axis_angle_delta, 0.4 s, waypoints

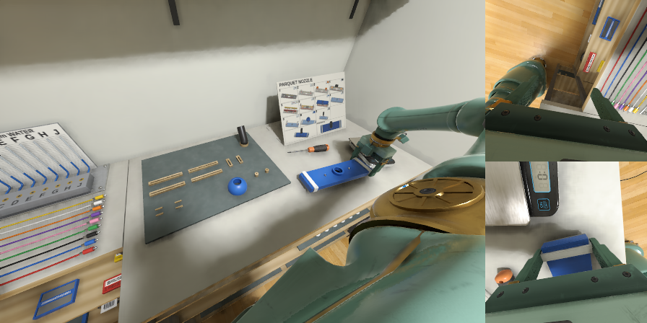R 234 -734 37, -1 0 -100, -94 33 0, 87. L 408 355 161, 1 0 -100, 99 -15 1, 100. Base. Head -37 44. Camera 154 -49 521, 57 -43 -70, -60 -80 0

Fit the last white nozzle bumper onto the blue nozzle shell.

right position: 0.0 0.0 -0.4; rotation: 0.94 -0.35 -0.02 0.5; gripper: 7.7
left position: 0.0 0.0 0.0
